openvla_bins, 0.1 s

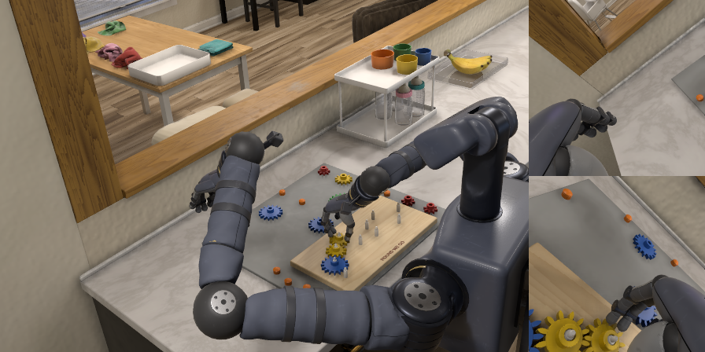R 200 154 1740, 11 84 54, -77 -27 58, 32, tips 15 23 124, 24 69 125, 7 70 125, -10 43 59, -22 39 53. L -82 79 1406, 9 85 52, 72 31 -63, 96, tips 15 12 123, 21 -106 124, 4 -106 125, -13 -107 122, -28 -104 102. Base. Camera 1109, -10 -85 -52

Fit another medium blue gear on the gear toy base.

128 124 126 128 128 128 91 128 128 128 128 128 128 128 128 128 128 127 129 128 128 128 128 128 128 128 128 128 255 128 128 128 128 128 128 128 128 128 128 128 128 128 128 128 128 128 128
